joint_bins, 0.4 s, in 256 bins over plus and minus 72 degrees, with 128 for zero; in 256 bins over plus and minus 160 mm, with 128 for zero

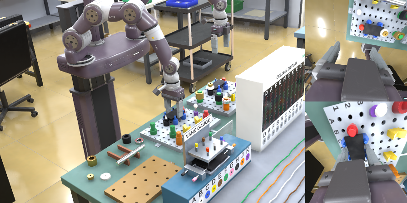R joints -26 46 31 79 -3 24 -61, 440 -11 56, 1 -2 -100, 100 0 1, 56. L joints 34 29 17 95 0 39 -34, 403 424 215, 0 0 -100, 0 -100 0, 94. Torso joints 829. Base. Camera 1440 -1142 892, -63 63 -46, 74 67 -10

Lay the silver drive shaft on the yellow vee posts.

140 116 129 138 128 128 116 93 128 128 128 128 128 128 128 255 128 128 128 128
